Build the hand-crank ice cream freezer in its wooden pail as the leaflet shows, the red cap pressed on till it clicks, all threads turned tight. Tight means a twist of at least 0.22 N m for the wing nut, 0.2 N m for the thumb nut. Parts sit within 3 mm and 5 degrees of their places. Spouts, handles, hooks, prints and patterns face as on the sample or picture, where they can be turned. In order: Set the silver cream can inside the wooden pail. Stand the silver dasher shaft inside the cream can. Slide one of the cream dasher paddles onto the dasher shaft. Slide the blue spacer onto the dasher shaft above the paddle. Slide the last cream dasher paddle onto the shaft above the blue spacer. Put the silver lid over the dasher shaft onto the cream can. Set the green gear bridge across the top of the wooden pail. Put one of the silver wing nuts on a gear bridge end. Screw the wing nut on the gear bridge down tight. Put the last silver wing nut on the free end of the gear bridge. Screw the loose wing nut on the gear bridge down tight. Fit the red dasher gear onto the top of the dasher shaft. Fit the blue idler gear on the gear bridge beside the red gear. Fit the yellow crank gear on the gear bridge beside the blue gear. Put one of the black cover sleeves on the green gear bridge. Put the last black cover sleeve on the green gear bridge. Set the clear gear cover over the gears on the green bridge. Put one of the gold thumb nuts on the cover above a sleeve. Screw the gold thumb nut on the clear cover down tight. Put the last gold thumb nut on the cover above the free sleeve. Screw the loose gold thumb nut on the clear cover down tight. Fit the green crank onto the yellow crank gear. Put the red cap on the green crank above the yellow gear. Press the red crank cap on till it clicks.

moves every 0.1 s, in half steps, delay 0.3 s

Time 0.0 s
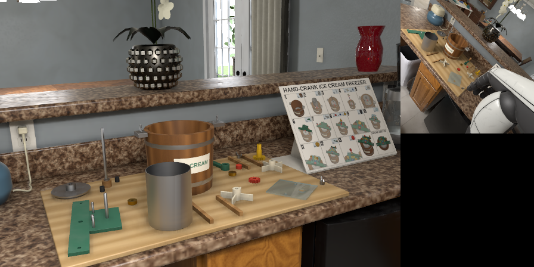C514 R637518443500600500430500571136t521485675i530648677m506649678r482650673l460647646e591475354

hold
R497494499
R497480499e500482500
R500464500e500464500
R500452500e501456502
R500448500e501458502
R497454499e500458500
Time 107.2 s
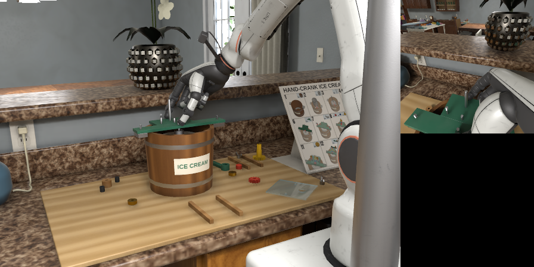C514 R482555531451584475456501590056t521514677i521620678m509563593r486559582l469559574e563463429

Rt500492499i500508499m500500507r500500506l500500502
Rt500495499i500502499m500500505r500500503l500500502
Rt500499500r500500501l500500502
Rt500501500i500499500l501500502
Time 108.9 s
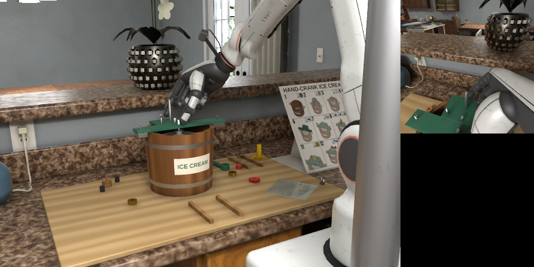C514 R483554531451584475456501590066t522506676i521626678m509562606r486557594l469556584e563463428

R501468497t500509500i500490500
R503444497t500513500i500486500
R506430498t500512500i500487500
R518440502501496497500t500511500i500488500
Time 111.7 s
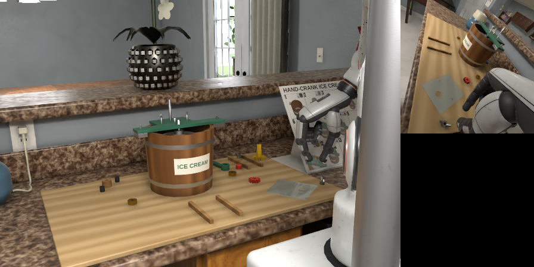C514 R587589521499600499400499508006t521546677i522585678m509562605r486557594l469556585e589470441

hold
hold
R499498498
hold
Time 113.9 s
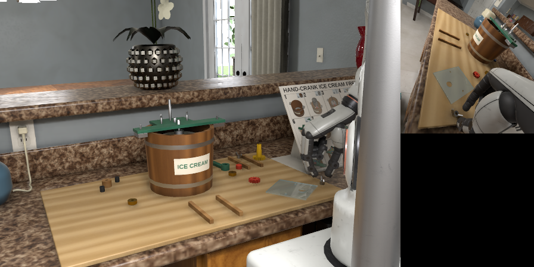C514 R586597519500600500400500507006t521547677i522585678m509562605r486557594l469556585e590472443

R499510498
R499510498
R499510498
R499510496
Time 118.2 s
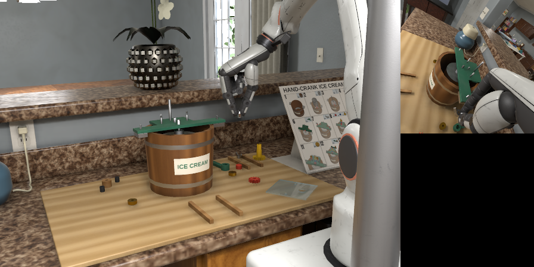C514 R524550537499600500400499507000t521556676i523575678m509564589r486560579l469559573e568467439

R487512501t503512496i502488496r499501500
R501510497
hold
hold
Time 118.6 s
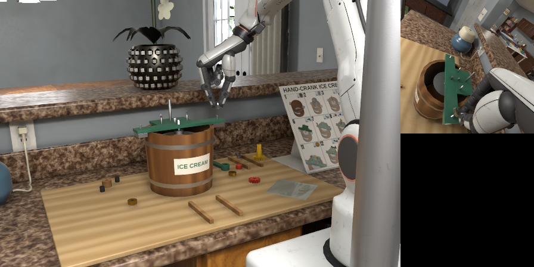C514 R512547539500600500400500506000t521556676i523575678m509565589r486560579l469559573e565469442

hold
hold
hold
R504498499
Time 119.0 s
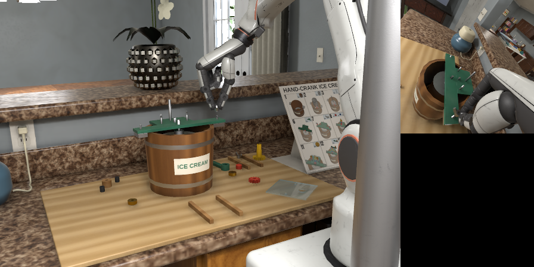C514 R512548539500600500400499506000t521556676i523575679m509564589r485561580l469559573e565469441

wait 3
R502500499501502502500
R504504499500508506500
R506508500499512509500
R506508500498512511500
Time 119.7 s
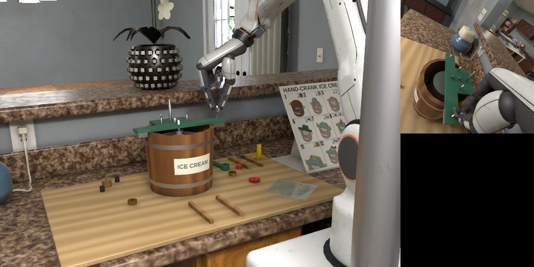C514 R512548539499600500400499506000t521556676i523575679m509564589r485561580l469559573e565469441

R504510500498510511500
R504510499500506506500
R501510497
R501510497
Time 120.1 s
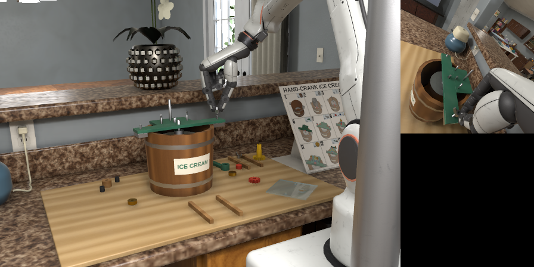C514 R513550540492600499401492514000t521556676i523575679m509564589r485561580l469559573e567468440

R501510497
R501508497
R501498497
hold
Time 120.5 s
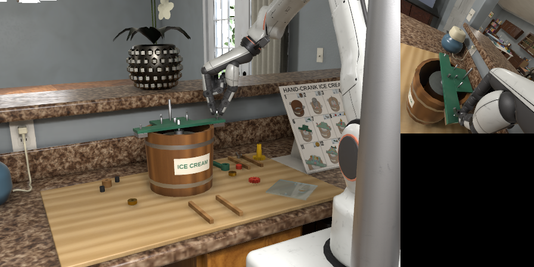C514 R513553540491600500402491516000t521556676i523575679m509564589r485561580l469559573e567468440

Rt503513496
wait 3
Rt503511496i502490496
Rt501505499i501495499
Rt500499500i500501500
hold
Rt500498500i499505501
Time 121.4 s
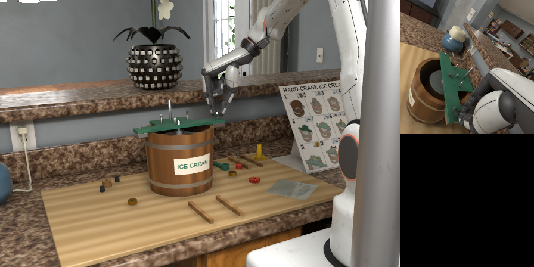C514 R513553540491600500402491516000t522555676i524575679m509564589r485561580l469559573e567468440

Rt500499500i499504500
Rt500497500i498510501
Rt500491499i499508497m500498507r501497504l501497504
R502498499t500486500i497523497m500497511r500497509l500498504
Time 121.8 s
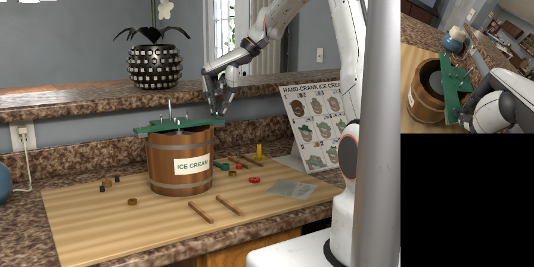C514 R513553540491600500402491516000t521553677i523576679m509564589r485561580l469559573e567468440

Rt500485500i498520498m500500508r500497509l501498508
Rt500491500i499515500m500500503r500499503l501499506
Ri500503501m500500503r500500503l501500504
Rm500500503r500500503l501500502
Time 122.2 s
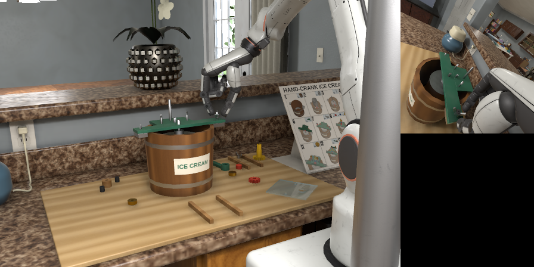C514 R513553540491600500402491516017t521539677i521594677m509562599r486558587l469557578e567468440

Rm500500503l501500503
Rm500500503r500500503
Rm500500503r500500503
Rm500500503
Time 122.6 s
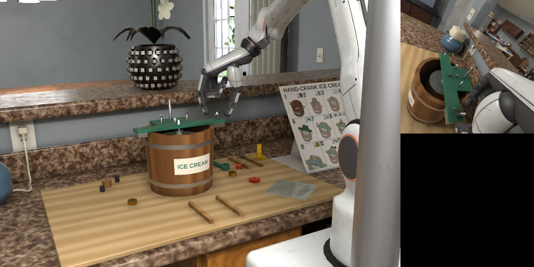C514 R513553540491600500402491516023t521535676i521598678m509562603r486557592l470556584e567468440

hold
Rl500499500
hold
hold
hold
R501496497
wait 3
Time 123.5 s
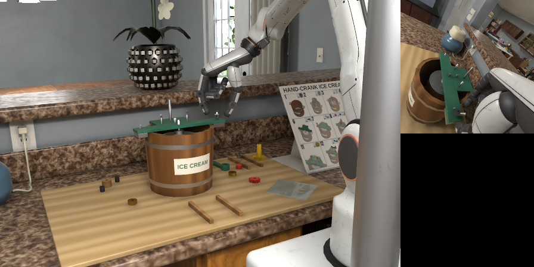C514 R513553540491600500402491516023t521535676i521598678m509562605r486557594l470555584e567468440

R500498496500508500500
R502498493499516498500
R502498489500524496500
R499498487500532496500
R499496487500534496500
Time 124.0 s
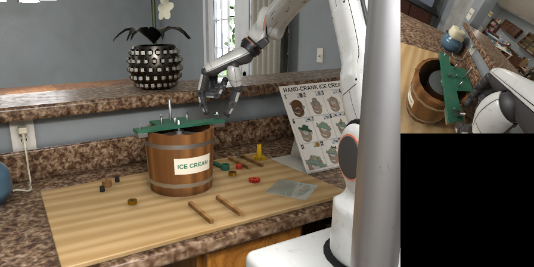C514 R513553539491600500402491520023t521535676i521598678m509562605r486557594l470555584e567467437

R499496487500534496500
R501498487500534496500
R501498487500532494500
R499498487498532494500
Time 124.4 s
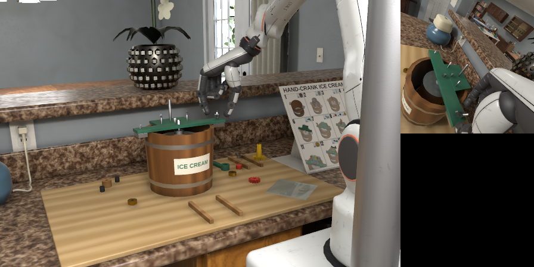C514 R513553537494600501410495543023t521535676i521598678m509562605r486557594l470555584e567463428

R500498489498532494500
R502498489499526496500
R503496492501520497500
R508498499501510497500
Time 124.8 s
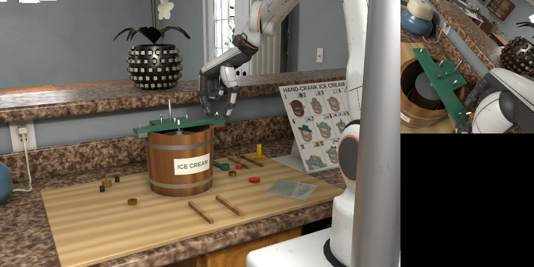C514 R513553535498600500423499564023t521535676i521598678m509562605r486557594l470555584e567460420

R515498505
R526498507500500500500
R531498503
R532498494
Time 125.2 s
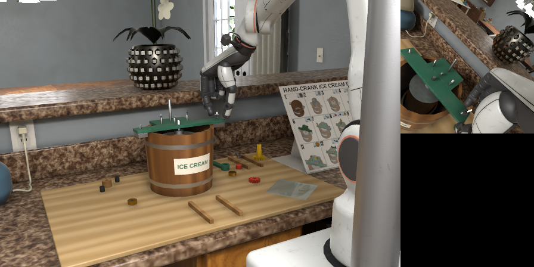C514 R514552534500600500432500573023t521536676i521598678m509562605r486557594l470555584e568460418

R529498487i500498500
R522498479i500497500
R512500480i500496500
R494500511i500494499
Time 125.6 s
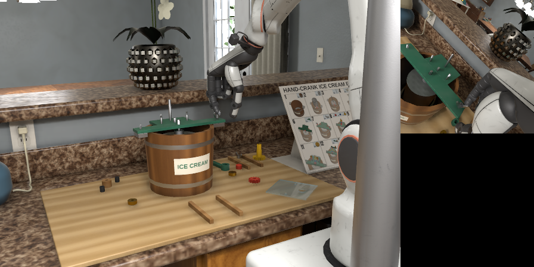C514 R520552534500600500432500573024t521536676i521600678m509562605r486557594l470555584e569459416

R472500545
R453500561
R446500555i500501500
R466498517
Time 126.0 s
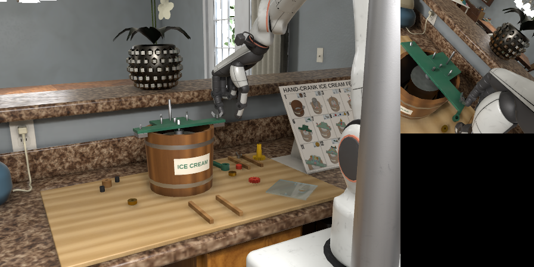C514 R519552537500600500432500573022t521535676i521596678m509562605r486557594l470555584e568460419

R488496479
R493496464
R483496468t504500501
R474498478
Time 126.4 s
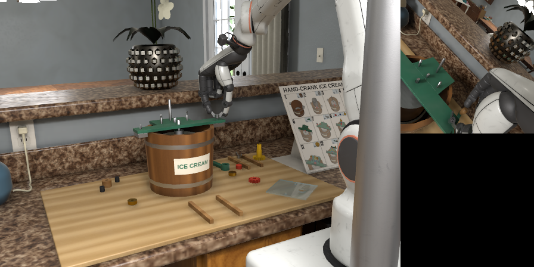C514 R512553543501600499432501573023t519535676i522597678m509562605r486557594l470555584e565462425

R469498486t505500501
R470498499
R472498511
R479498519t503505499
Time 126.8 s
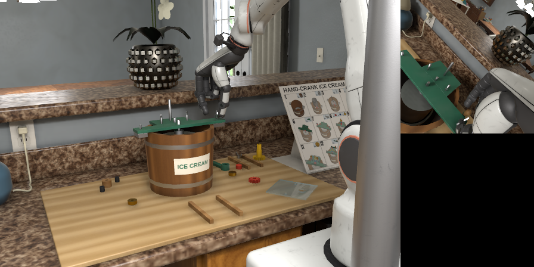C514 R508553538500600500432500573025t519533677i522597678m509562605r486557594l470555584e565461422

R491498516t502506499
R511498485t501506499
R531498452t499506499
R550496436t498501499
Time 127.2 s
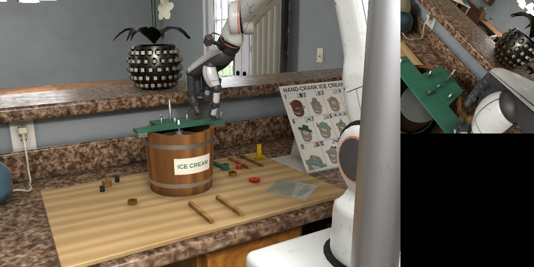C514 R502553541500600499432501573025t524533677i522597678m509562605r486557594l470555584e563462426

R557498442t497499500
R537500479t498497500
R515500516
R508500533
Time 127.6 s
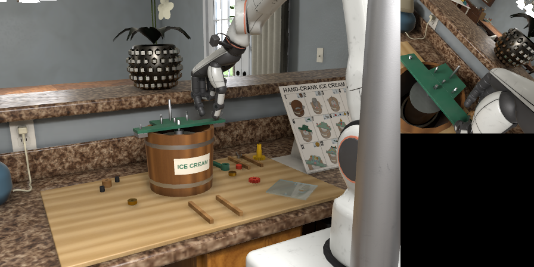C514 R510552531500600501432499574020t523538676i522597678m509562605r486557594l470555584e568459413

R515500528
R513500517i499503500
hold
Ri499502500
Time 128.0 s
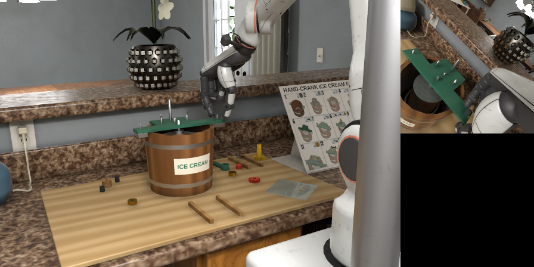C514 R514553533500600500432500573022t522536676i522595678m509562605r486557594l470555584e568460417

Ri499501501
R506498500
R518496502
R531496503i499498500
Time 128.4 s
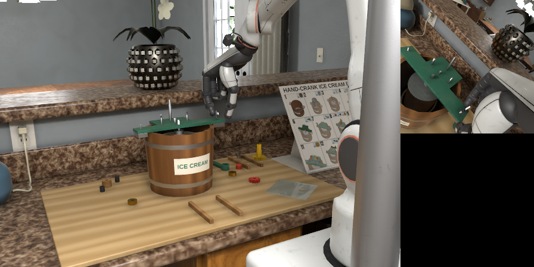C514 R515553535500600500432500573023t522536676i521599678m509562605r486557594l470555584e568460418

R533498496
R529498487i500496499
R521500477
R512500480i500495499
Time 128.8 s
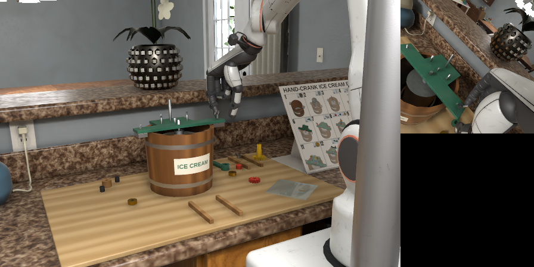C514 R520552535500600500432500573024t522536676i521600679m509562605r486557594l470555584e569460417

R494498511i500495499
R472498545i501495499
R453500561i501498499
R446500555i500501500
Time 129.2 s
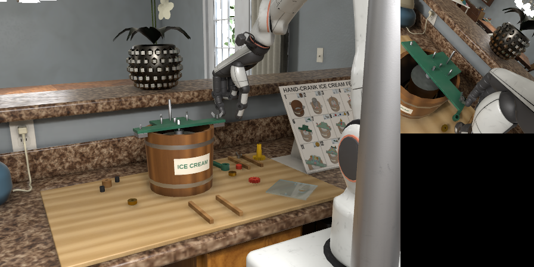C514 R522552533500600500432500574023t522536676i521597678m509562605r486557594l470555584e569459416

R464498518
R486498482
R493496464
R484498465
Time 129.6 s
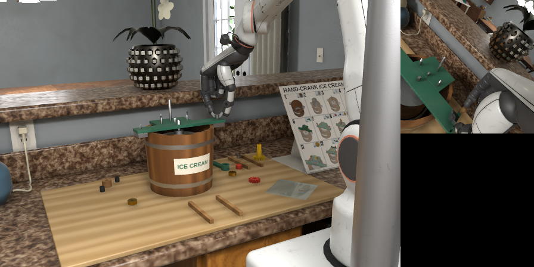C514 R512553544501600499432501573023t520535676i521596678m509562605r486557594l470555584e565463427

R476498477t503499501
R470498488
R468498500t505501500
R471498509
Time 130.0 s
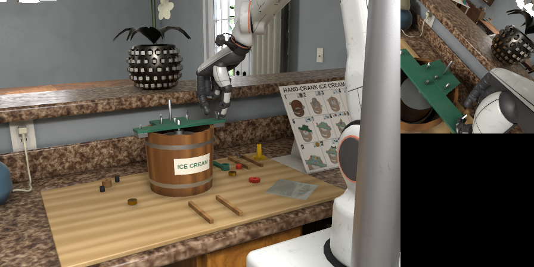C514 R509553538500600500432500573023t519535676i521597678m509562605r486557594l470555584e565461422

R479498517t504505499
R491498516t502506499
R512498487t500507499
R531498452
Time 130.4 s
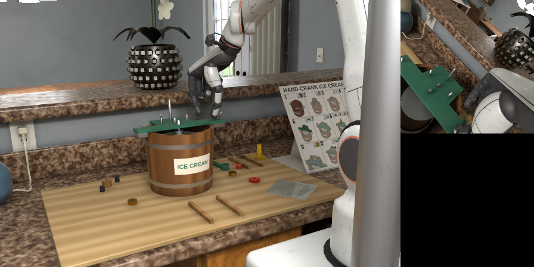C514 R503553540500600500432501573026t524532677i521597678m509562605r486557594l470555584e563462425

R550496434t498502500
R557498442t498498500
R539500479
R515500516
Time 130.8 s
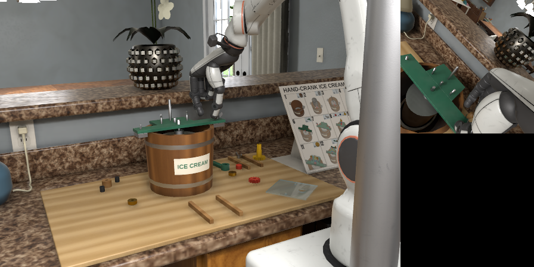C514 R510553531500600501432499574020t523538676i521597678m509562605r486557594l470555584e567460417

R510500532
R519500531
R527498520i499503501
R533500509
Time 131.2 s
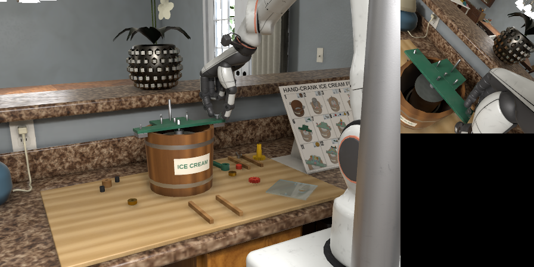C514 R514553532500600500432500573021t522536676i522595678m509562605r486557594l470555584e568459416

R533500498
R530498489
R520498479i500497499
R512498480i500496499
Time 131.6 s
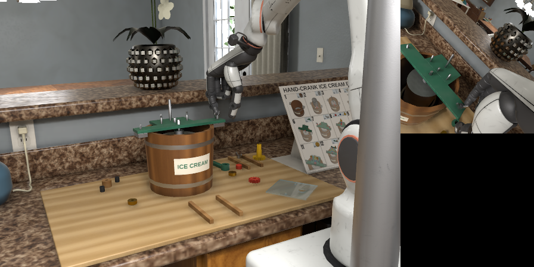C514 R520553535500600500432500573024t522536676i521600679m509562605r486557594l470555584e569460417

R494500511i500495499
R472500545i500495499
R453500561
R444500556i501500500
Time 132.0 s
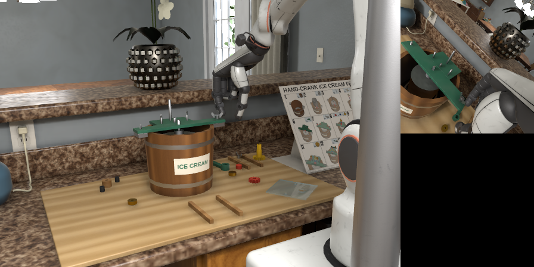C514 R521553535500600500432500573022t522536676i521597678m509562605r486557594l470555584e569459416

R464498518i500501500
R488496479
R492496462
R487496466
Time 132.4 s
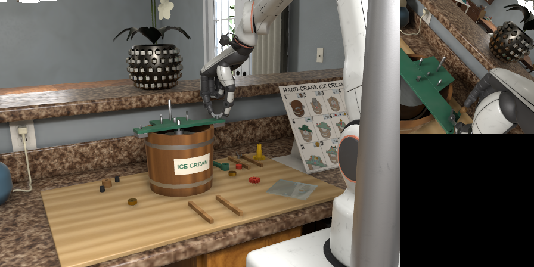C514 R512553543501600499432501573022t519536676i522597678m509562605r486557594l470555584e565463427

R490498480t503499501
hold
hold
Rt504500500
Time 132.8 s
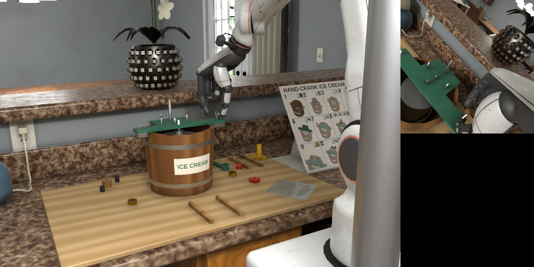C514 R510553538500600500432500573023t519536676i521597678m509562605r486557594l470555584e566461422

R496500495
R484500493t504500500
R471500492t504501500
R468498500
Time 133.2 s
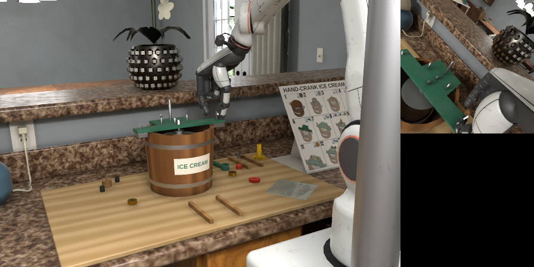C514 R509553538500600500432500573024t520535677i521597678m509562605r486557594l470555584e566461422

R471498509t504503500
R481498518t502504500
R493500516t501505500
R512498487t499505499
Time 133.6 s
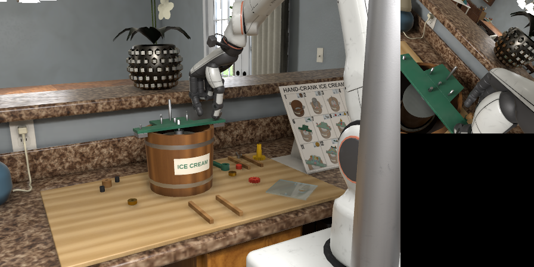C514 R504553539500600500432500573026t524533677i521597678m509562605r486557594l470555584e564462424

R531498452t498505499
R550496436t497501499
R557498442t498498500
R539500479t498498500
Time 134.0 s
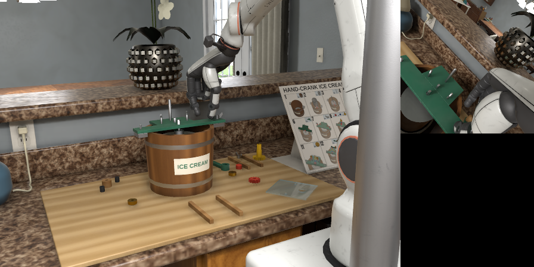C514 R507553534500600500432500573020t523538676i521597678m509562605r486557594l470555584e565461421

R515500516
R510500532
R518500530
R527498520
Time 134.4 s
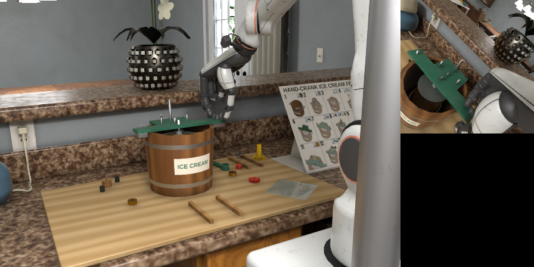C514 R513553530499600501432499573021t521536676i522596678m509562605r486557594l470555584e568459414

R532498511i499501501
R533500496
R530500484
R522498479
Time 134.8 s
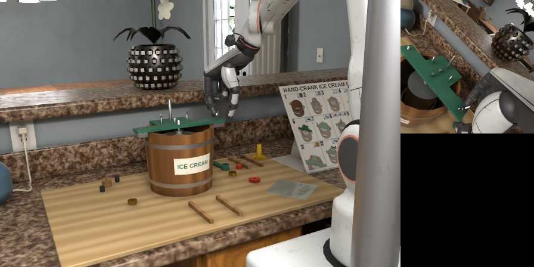C514 R518553535500600500432500573023t521536676i521599679m509562605r486557594l470555584e568460418

R512498482i500496499
R492500512i500495499
R472500543i500494498
R453500561i500498499
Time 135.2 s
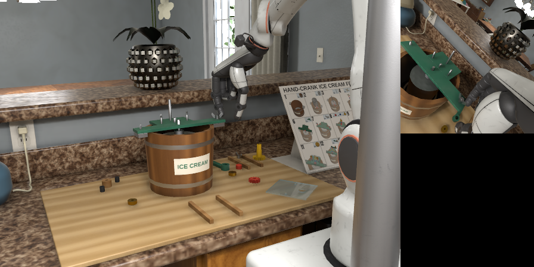C514 R522553532500600500432500573024t521536676i521601679m509562605r486557594l470555584e570459414

R446500555i500501500
R464498518
R486496480
R492496462t503500500
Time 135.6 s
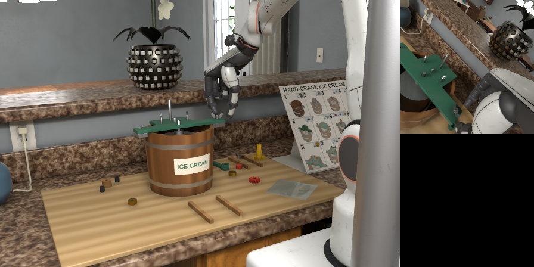C514 R512554544501600499432501573023t520535676i521597678m509562605r486557594l470555584e565462426

R483496468t504500500
R474498478t504499501
R469498486t505500501
R470498499t506501500
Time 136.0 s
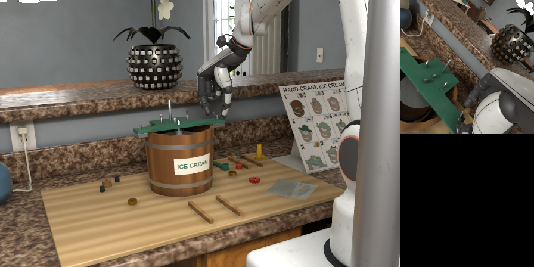C514 R510553538500600500432500573023t518535676i521597678m509562605r486557594l470555584e566461423

R472498511t505504500
R479498519
R492498514t501506499
R511498485
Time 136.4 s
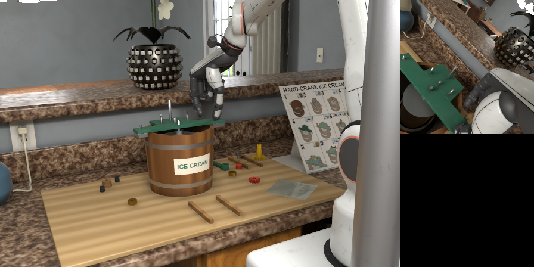C514 R504553539500600500432500573026t523532677i521597678m509562605r486557594l470555584e564462424

R531498452t499505499
R550496436t498501499
R558498444t497499500
R537500479t498498500
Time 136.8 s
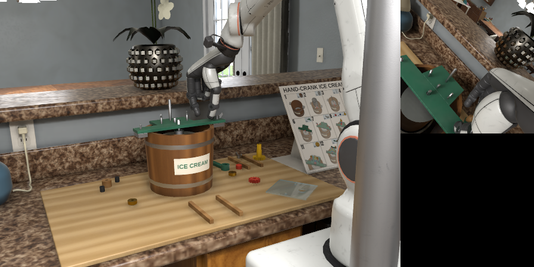C514 R507553534500600500432500573020t524538676i521597678m509562605r486557594l470555584e565461421

R515500516
R510500532
R516500530
R513500517
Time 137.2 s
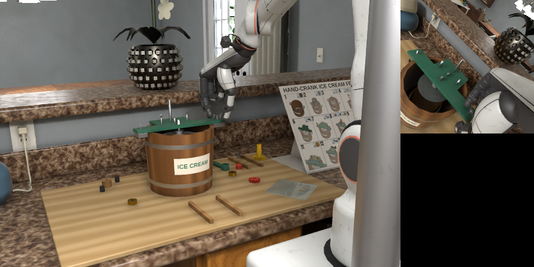C514 R513553530499600501432499573022t522536676i522597678m509562605r486557594l470555584e568459414

hold
hold
R502498499
R502498499500498500500t499502500
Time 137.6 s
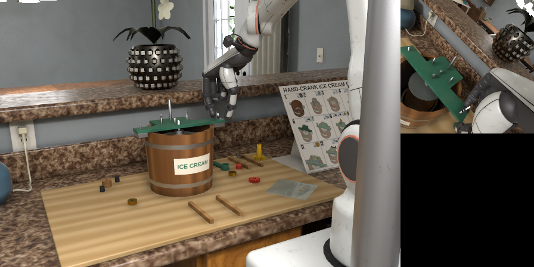C514 R515554535500600500432500573022t522536676i522597678m509562605r486557594l470555584e568460418

R501498502502494499500t500508500
R499498503502488499500t500501500i500499500
R497498503500484500500t500502499i500496499m499500499r500500498l501501499
R495500504500484500500t500506498i501489498m500499495r500500496l501501497
R494500502501484502500t501511497i502487497r500500496l501501496
